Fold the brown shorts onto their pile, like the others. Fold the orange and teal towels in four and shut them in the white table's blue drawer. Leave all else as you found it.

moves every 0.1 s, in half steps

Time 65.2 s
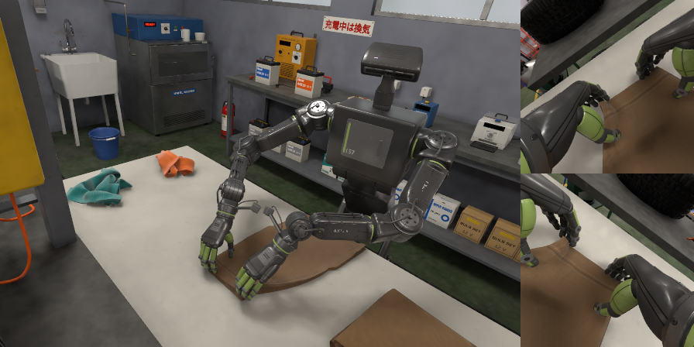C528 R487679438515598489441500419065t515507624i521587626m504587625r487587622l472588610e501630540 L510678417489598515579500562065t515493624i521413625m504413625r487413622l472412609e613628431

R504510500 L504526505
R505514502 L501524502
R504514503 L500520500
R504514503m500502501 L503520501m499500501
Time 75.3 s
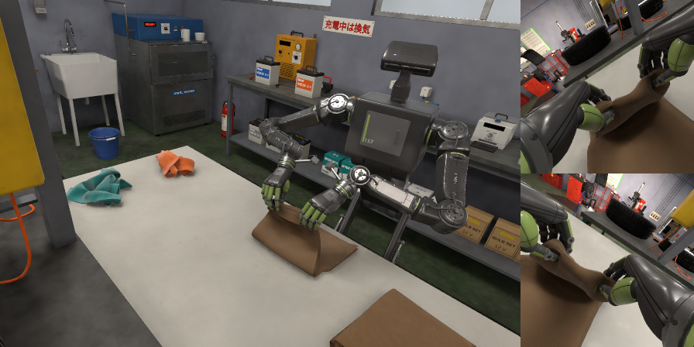C528 R531657486499594466444471423002t520544621i525563626m503561625r487555622l472556609e526628596 L554658467465594497575530559003t520455621i525436626m504439625r487444622l473443609e660636454

R505498506495500504500 L507498505497500504500
R507498510492500506500 L509500509493500508500
R511500513487500509500 L512502512491500513500
R513504514483500511500 L513506514488500517500t502467479
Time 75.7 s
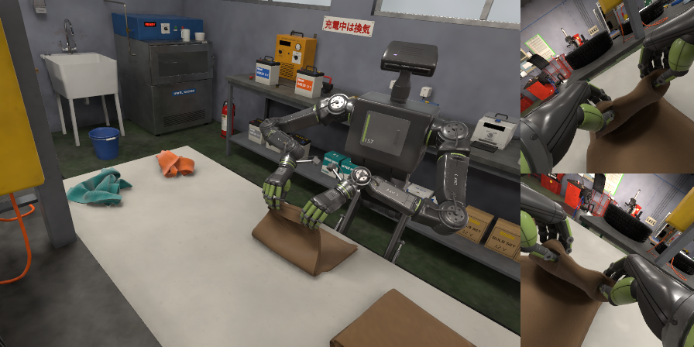C528 R532657488495592460445464424002t520544621i525563626m503561625r487555622l472556609e527629599 L555658468460591493573536558003t520455621i525436626m504439625r487444622l473443609e663639455

R514508515482500513500 L514510515486500518500
R515510517480498514500 L515512517485500519500i495528488
R516512519480498514500r500499500 L515512517485498519500
R516514519480500514500 L515514517485498519500
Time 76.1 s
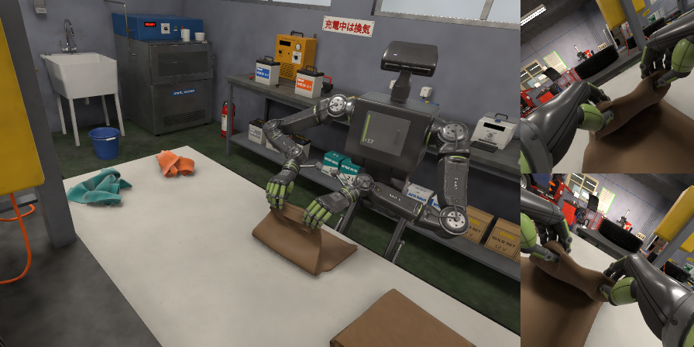C528 R534659491486584447450448430002t520545621i525563626m503561625r487555622l472556609e531633607 L558660471448584483567552553002t519454621i522436626m504440625r487444622l473443609e669646459

R515516517480500514500 L515516517485500519500e525526519
R515516517480498514500 L517518516485500519500
R515518517479500517500 L517518516485500519500
R515518517479500517500e538530528 L517520516486500520500
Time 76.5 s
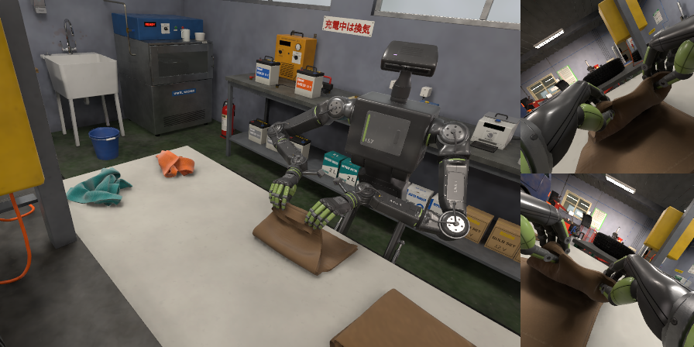C528 R537663494478573435457433439002t520545621i525564626m503561625r487555622l472556609e539640614 L560664474437573474558567547002t519454621i522435626m504440625r487444622l473443609e675652464

R516522519480500514500e540530527 L516522514486500520500
R516526519480500514500e548534525 L515526517485500519500r500501500
R515526517480500514500e548534521 L514526515485500519500
R514524515482500513500 L513524514486500518500
